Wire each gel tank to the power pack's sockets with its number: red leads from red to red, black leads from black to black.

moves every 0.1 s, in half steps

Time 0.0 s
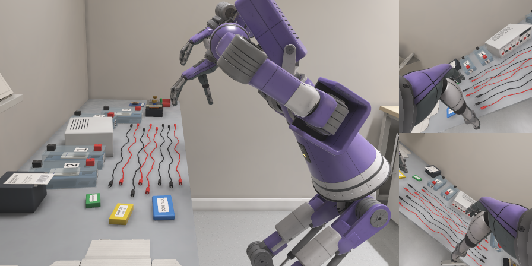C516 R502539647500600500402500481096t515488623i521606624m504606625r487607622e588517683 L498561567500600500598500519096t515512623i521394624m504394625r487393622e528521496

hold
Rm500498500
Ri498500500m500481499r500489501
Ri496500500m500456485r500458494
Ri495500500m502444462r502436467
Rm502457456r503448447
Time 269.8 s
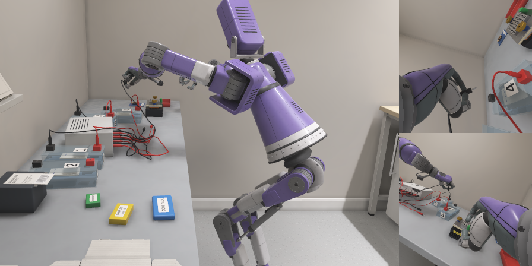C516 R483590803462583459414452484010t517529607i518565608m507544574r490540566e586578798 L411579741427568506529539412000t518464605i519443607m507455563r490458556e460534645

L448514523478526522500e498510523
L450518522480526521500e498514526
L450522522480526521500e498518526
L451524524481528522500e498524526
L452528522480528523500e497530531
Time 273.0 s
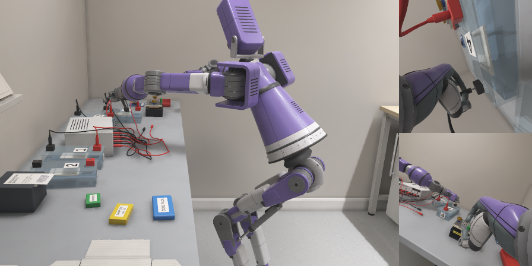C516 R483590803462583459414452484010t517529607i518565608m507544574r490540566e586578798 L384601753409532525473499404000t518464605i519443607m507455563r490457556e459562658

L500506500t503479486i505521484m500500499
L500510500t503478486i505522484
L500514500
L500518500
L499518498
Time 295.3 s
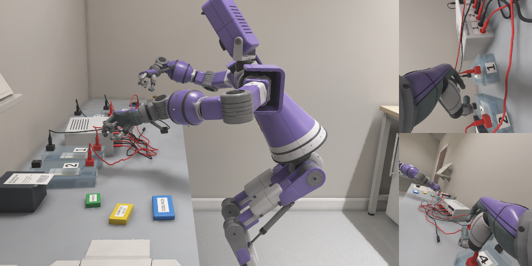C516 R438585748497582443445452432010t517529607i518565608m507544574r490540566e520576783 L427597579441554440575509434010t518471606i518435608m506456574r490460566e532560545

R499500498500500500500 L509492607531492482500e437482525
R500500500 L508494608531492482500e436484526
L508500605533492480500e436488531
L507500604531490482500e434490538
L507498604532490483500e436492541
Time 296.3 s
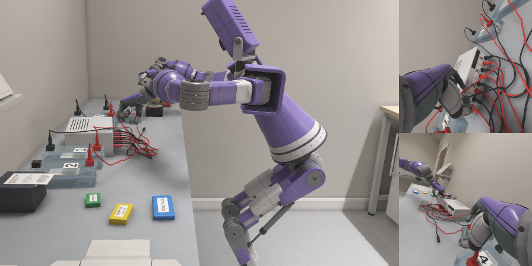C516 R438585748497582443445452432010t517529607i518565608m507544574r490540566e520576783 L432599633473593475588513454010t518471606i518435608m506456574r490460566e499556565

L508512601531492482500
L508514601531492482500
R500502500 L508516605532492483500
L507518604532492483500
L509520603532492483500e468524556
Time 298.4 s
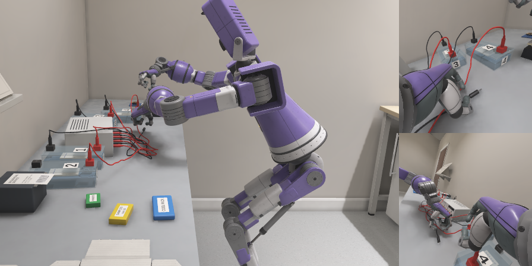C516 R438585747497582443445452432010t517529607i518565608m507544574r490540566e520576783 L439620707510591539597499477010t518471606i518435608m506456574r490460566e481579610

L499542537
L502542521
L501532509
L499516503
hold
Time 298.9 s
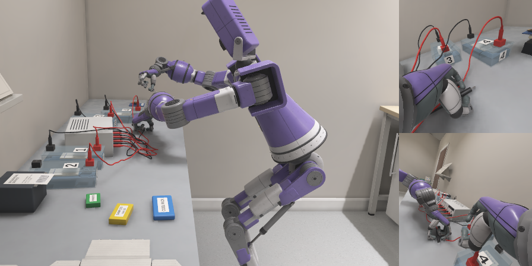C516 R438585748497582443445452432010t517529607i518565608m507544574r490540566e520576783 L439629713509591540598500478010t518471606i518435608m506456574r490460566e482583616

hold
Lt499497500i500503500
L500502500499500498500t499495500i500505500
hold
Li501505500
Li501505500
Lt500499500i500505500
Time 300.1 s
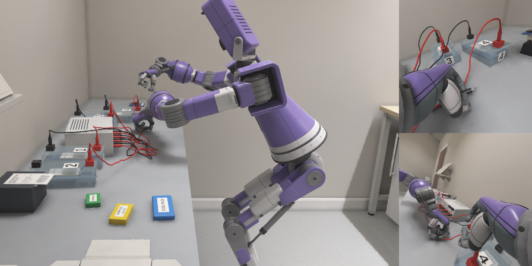C516 R438585748497582443445452432010t517529607i518565608m507544574r490540566e520576783 L441626713509591539597500477000t517465605i519444607m506456572r490460563e482582615

L549460498500508500500t501494498i501507497m500500497r500500497e495480479
L568462493500512500500t501495498i501506497m500500497e497482471
L584468489500518500500t501494497i501507496m500500497r500500497e499486467
L593476481502522499500t502492496i502509495m500500497r500499497
L595482472499524498500t502490495i502510494m500500497
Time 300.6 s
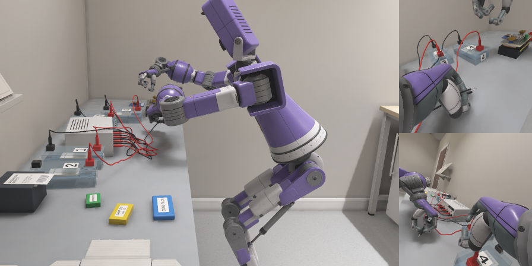C516 R438585748497582443445451432010t517529607i518565608m507544574r490540566e520576783 L460618710514591538594501465000t517465606i519444608m506456567r490459559e482579607

L592488465499526498500t502489495i502511494m500500497r500499497
L589490457499528498500t502488494i502512493m500500497r500499498e512492443
L580494451501528497500t502487493i503512492e515490437
L567496450500524500500t502486493i503514492m500499498r500499499e517492440
L552500455499520498500r500499499e517494447
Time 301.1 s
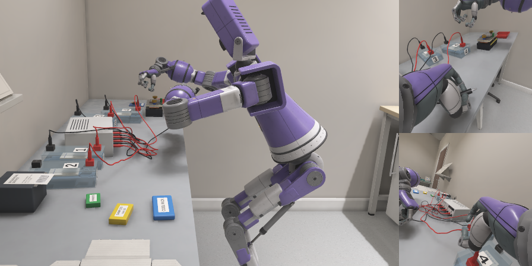C516 R438585748497582443445451432010t517529607i518565608m507544574r490540566e520576783 L481615699522591534584501445000t517465606i519444608m506456563r490458556e485578593

L539500462499516498500
L520500477
L506500491500504500500t502490495i502510494
L500500500t501494497i501506496
hold
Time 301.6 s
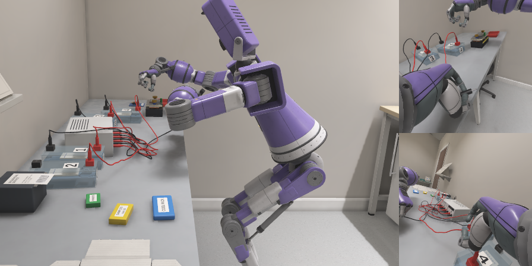C516 R438585748497582443445452432010t517529607i518565608m507544574r490540566e520576783 L486615693524591532579500439000t517465606i519444608m506455563r490457556e488577587

hold
hold
B500503499
B499506499
B499510499
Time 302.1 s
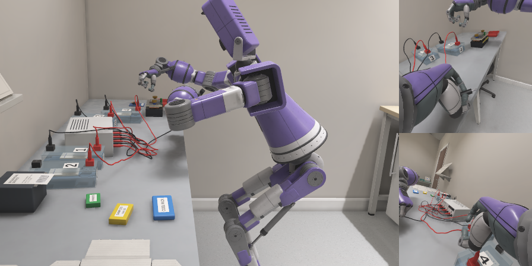C516 R439585746497582443444452432010t517529607i518565608m507544574r490540566e521576782 L487615692525591532579500439000t517465606i519444608m506455563r490457556e488577586

B499513499
B498517499
B498520498
B498522498
B498525497
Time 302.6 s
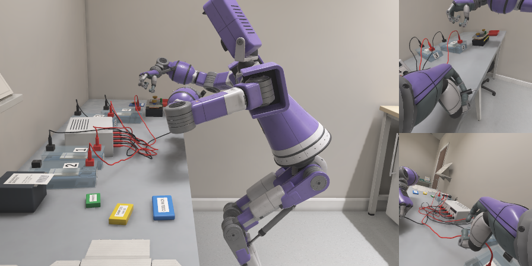C516 R440585739497582443444451433010t517529607i518565608m507544574r490540566e522576773 L488615684525591532579500438000t517465606i519444608m506455563r490457556e488577578

B497528498
B497530497
B497532497
B497534497
B496536497
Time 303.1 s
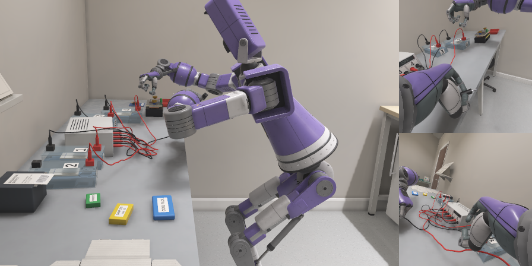C516 R442585724496582443443451433010t517529607i518565608m507544574r490540566e525576758 L489615669525591532578500438000t517465606i519444608m506455563r490457556e489577563

B496538496
B496539496
B496539496
B496539496
B496540496
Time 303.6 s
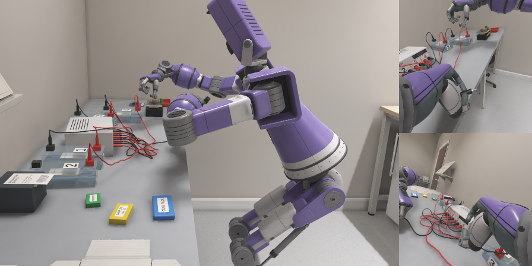C516 R446585704495582443442452434010t517529607i518565608m507544574r490540566e528576738 L492615648526591531577500436000t517465606i519444608m506455563r490457556e490577543

B496541497
B496541497
B496541496
B496539496
B496538496
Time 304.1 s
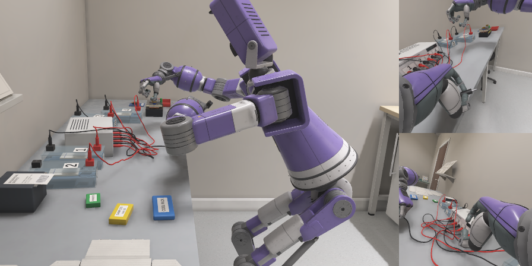C516 R448585684495582443442452435010t517529607i518565608m507544574r490540566e532576718 L494615628526591531576500435000t517465606i519444608m506455563r490457556e490577523

B496537497
B497536497
B497533497
B497532497
B497529497
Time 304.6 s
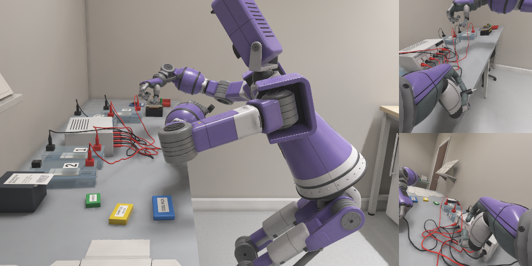C516 R450585668494582443441452436010t517529607i518565608m507544574r490540566e534576700 L495615611526591531576500434000t517465606i519444608m506455563r490457556e490577506

B497527497
B498525497
B498522498
B498518499
B498515499
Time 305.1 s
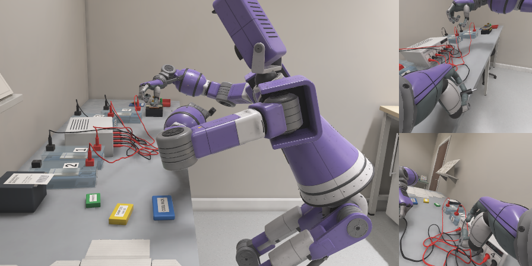C516 R452585657494582444440452436010t517529607i518565608m507544574r490540566e536576688 L496615600527591531575500434000t517465606i519444608m506455563r490457556e490577494

B499512499
B499509499
B499506499
hold
hold
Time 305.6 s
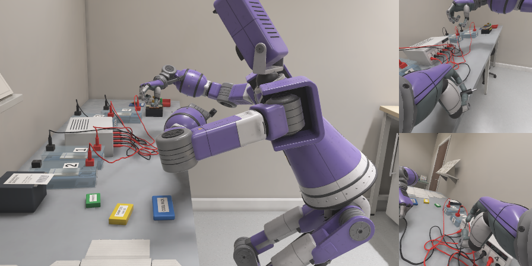C516 R452585654493582444440452436010t517529607i518565608m507544574r490540566e536576684 L497615596527591531575500434000t517465606i519444608m506455563r490457556e491577490

Lt502494498
hold
hold
R501492480 L497500481500502500500
R505484461 L491500458500504500500
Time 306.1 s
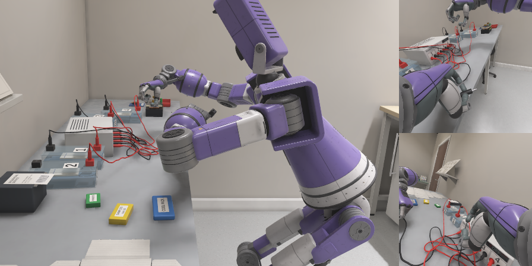C516 R452584651493582444440451436010t517529607i518565608m507544574r490540566e537576684 L496615594527591530574500433001t517465606i519444608m506455563r490457556e491577489

R506476445 L483498432499508503500
R505474443 L479498418498510504500
R504478452 L474496404496512505500e551462410
R504486463 L468494396497514507500e563458407
R503492479 L465490394497514509500t502493497i502507496
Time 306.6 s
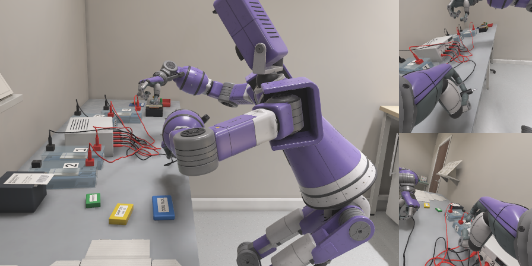C516 R454579639493582444440452436010t517529607i518565608m507544574r490540566e538576684 L489614570525593526567503426001t517465606i519444608m506455563r490457556e503570467

L461490391495514513500
L460486397491516516500t502492496i502508495
L453478402489518519500
L445466412488518525500t501492497
L440458425486516529500t501494498i500507496
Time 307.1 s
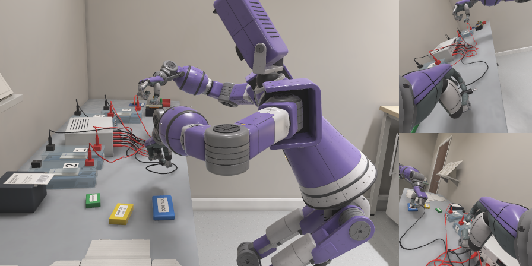C516 R454579639493582444440452436010t517529607i518565608m507544574r490540566e538576684 L476608545511598516555507417000t517465606i520444608m506455563r490457556e519563452

L433446451485514532500
L430436482485512534500e482470510
L429430512484510537500t502493497
L429430531482506538500
L431432544484504537500t502492496i502508495
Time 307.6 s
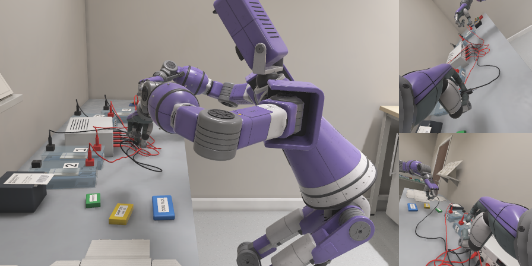C516 R454579639493582444440452436010t517529607i518565608m507544574r490540566e538576684 L457591544480598502544511411001t518465606i519444608m506455563r490457556e514556456

L433436550484504537500t502490496i502509495
L429440553484504537500t502489495i502511494
L428446551484502537500t502488494i502512492e448470559
L428456546484502537500t502487493i502514491e456472556
L428464539482502538500t502486493
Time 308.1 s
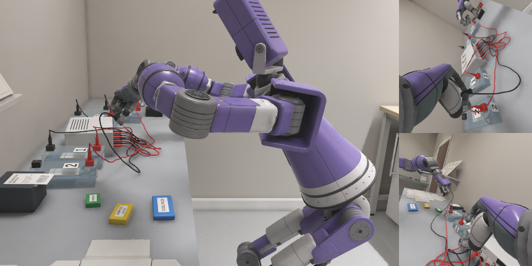C516 R453579639493582444440452436010t517529607i518565608m507544574r490540566e538576684 L439578555452587491539512408000t518465606i519444608m506455563r490457556e500549470

L425476531481502537500
L422484524483504536500
L414494512483504536500
L407502502481504537500e481508532
L400514488482506534500
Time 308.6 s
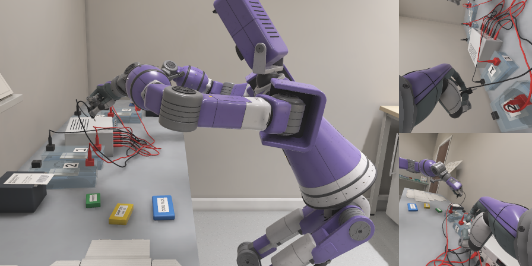C516 R454579639493582444440452436010t517529607i518565608m507544574r490540566e538576684 L413573560425563479532507406000t517465606i519444608m506455563r490457556e493549482

L396524474484506530500
L397536461486506526500
L399544454487506523500
L406552450489506519500
L412560451491504516500
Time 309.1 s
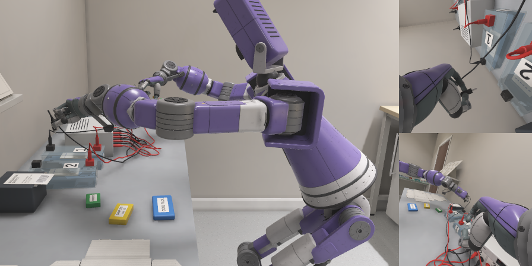C516 R454579639493582444440452436010t517529607i518565608m507544574r490540566e538576684 L389581551413545477526502404000t517465606i519444608m506455563r490457556e489556487

L429564459495504511500
L448568470
L468562481499500503500
L484550491
L496530498t502490495i502510493
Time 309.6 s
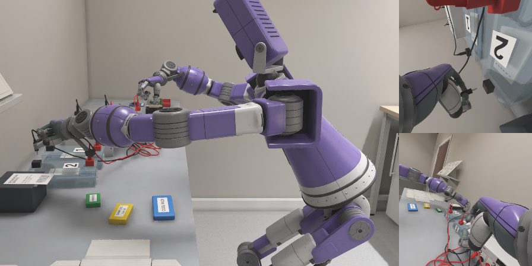C516 R453579639493582444440452436010t517529607i518565608m507544574r490540566e538576684 L377596545411540478525501403000t517465606i519444608m506455563r490457556e487564494

Lt502494498i501507496
hold
L501500497t502494497
hold
hold
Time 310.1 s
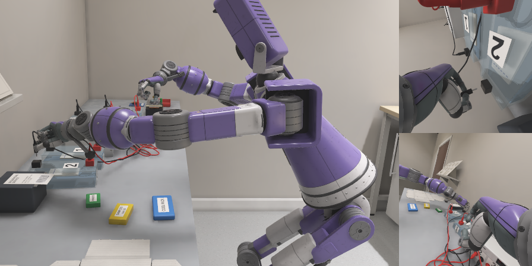C516 R454579639493582444440452436010t517529607i518565608m507544574r490540566e538576684 L377597545411540478525501403001t518465607i519444608m506455563r490457556e487565494

hold
L501506502496502508500
L501510502493500514500
L502512499493500514500t501493496
L501508497495500511500
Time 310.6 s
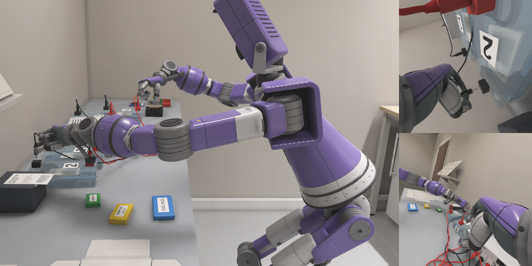C516 R453579639494582444440452436010t517529607i518565608m507544574r490540566e538576684 L377598545408532476525500403000t518465606i519444608m506455563r490457556e488571493

L500508500497500507500t501493497
L501512502
L500510500
L500508500
L500508500
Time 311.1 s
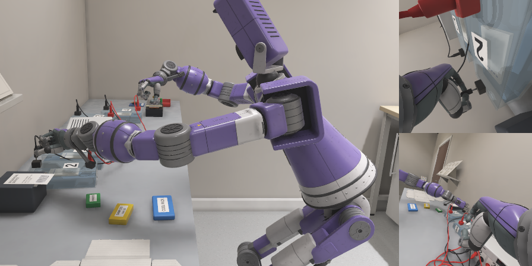C516 R454579639493582444440452436010t517529607i518565608m507544574r490540566e538576684 L377601545407529476525499403000t518465606i519444608m506455563r490457556e489575493

L500508500
hold
hold
L500504500t502488494i503512492m500500501r500500501
Lt503483490i504517488
L500508500t503479488i504519486
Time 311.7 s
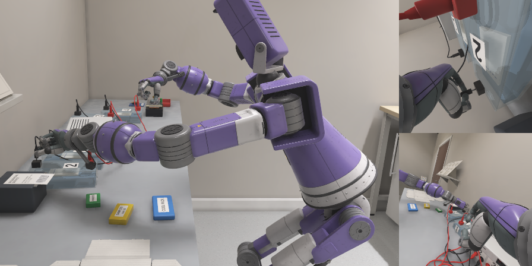C516 R454579639493582444440452436010t517529607i518565608m507544574r490540566e538576684 L377601545407529476525499403000t517465606i519445608m506455563r490457556e489576494

L499512498t504477486i505521484
L499516498t504477485i505522482m500500499r500500499
L499520498
L500522500
L500524500
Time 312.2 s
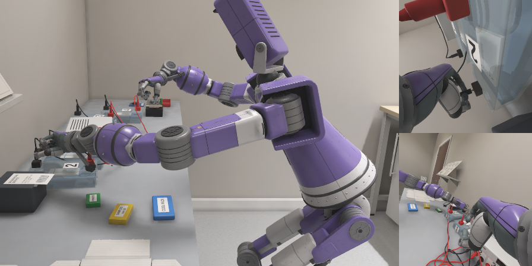C516 R454579639493582444440452436010t517529607i518565608m507544574r490540566e538576684 L377603545407529476525500403000t516464606i519444608m506455563r490457556e489577494

L500526500
L499530498
hold
L502526499
hold
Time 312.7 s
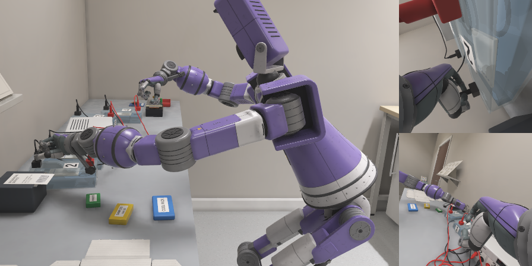C516 R454579639493582444440452436010t517529607i518565608m507544574r490540566e538576684 L377605545407529476525500403000t515464606i519444608m506455563r490457555e489578495

hold
L499514498
L497510499t505481488i504519486
L497506499t504485492i503515490m500499499
L497502499t503489494i502511493r500499499
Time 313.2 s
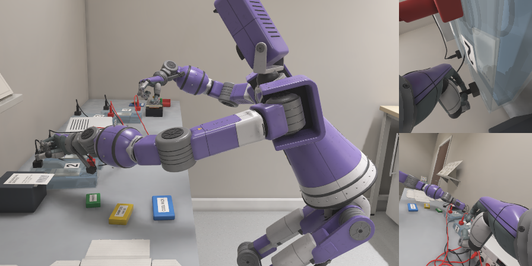C516 R454579639493582444440451436010t517529607i518565608m507544574r490540566e538576684 L377604545407529476525500403000t515464606i519444608m506455562r490457555e490578494

L496500498t503493496i502508495
L496500498t502495497i501506496
Lt502496498i500505497m500500501r500500501
L497502499t501496499i499504498m500501501r500501501
Lt501497499m500501502r500501502
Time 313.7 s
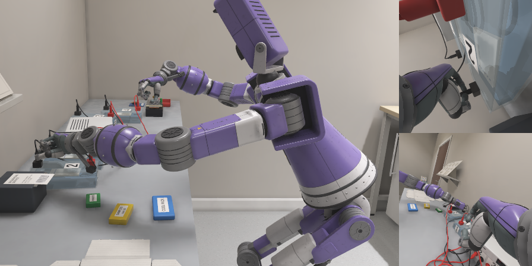C516 R454579639493582444440452436010t517529607i518565608m507544574r490540566e538576684 L377604545407529476525499403001t516465606i519444608m506454562r490456555e489578494

Li500503499m500501503r500501502
R500496500t500497500i500503500 Lt501498499i501502499m500500502
R500472500t499491500i499508500 Lt500499500i500501500m500500499r500500499
R503446501t499488502i499511500 Lt500501500i500500499
R503436501t499491501 Lt500502500i500499500
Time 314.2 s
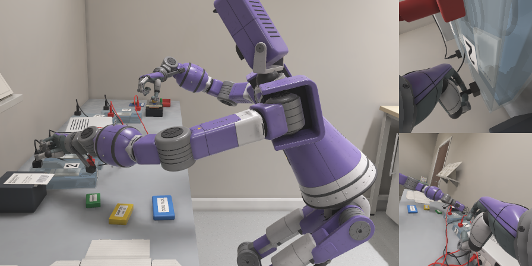C516 R454573639493582444440451436021t517522607i517571608m507544574r490540566e537574684 L377604545407529476525499403001t516466606i519443608m506455563r490457556e489578494

R503442501t499496500 Lt500502500i500498500
R500466500 Lt500503500i499498500
R500488500t500500499 L503498501t501506502i499493500m500500502r500500501
L518482502t500510501i498488500m500501506r500501505
L536462500t499514502i498484500m500502507r500501506e510486457
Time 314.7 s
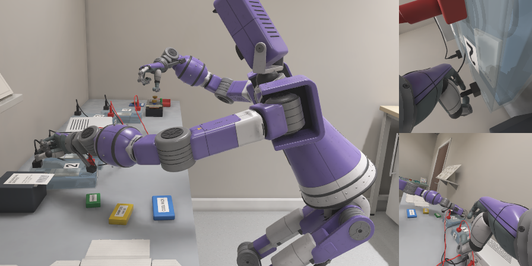C516 R454565639494582444440452436027t516518607i517576608m507544574r490540566e534571684 L378603545407529476525499403011t517473607i518436608m506456565r490457557e490578493

Re502496503 L541438489t499510501m500501507r500501505e514468445
L539420479t500505499m500500506r500501505e515452444
R500498500 L530408470r500501504e514442449
L521412467r500501504e516436456
L513418465
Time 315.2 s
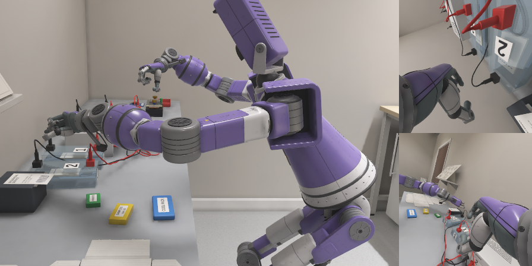C516 R454565639493582444440452436027t516518607i517576608m507544574r490540566e535571684 L387583539407529476525499403026t516482607i516424608m506457574r490459565e494566479

L508422466
L505442472
L504454478
L501474487
hold
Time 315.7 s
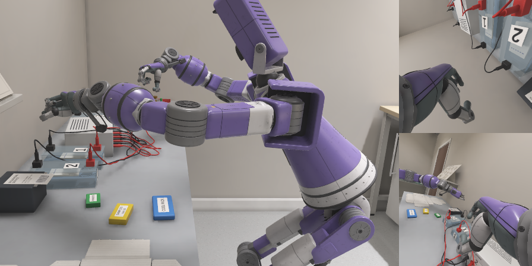C516 R454565639493582444440452436027t516518607i517576608m507544574r490540566e535571684 L389569533407529476525499403026t516482606i516424608m506457574r490460566e496555474

hold
hold
hold
hold
hold
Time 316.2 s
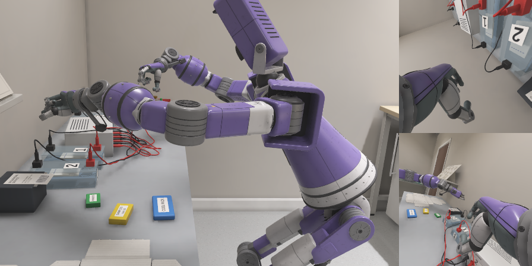C516 R454565639493582444440452436027t516518607i517576608m507544574r490540566e535571684 L389568532407529476525499403026t516482606i516424608m506457574r490460566e496555474

hold
hold
hold
hold
hold
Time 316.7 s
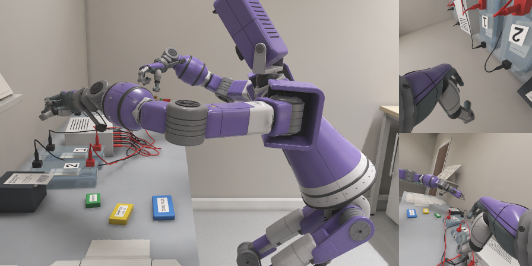C516 R454565639493582444440452436027t516518607i517576608m507544574r490540566e535571684 L389568532407529476525499403026t516482606i516424608m506457574r490460566e496555474

done
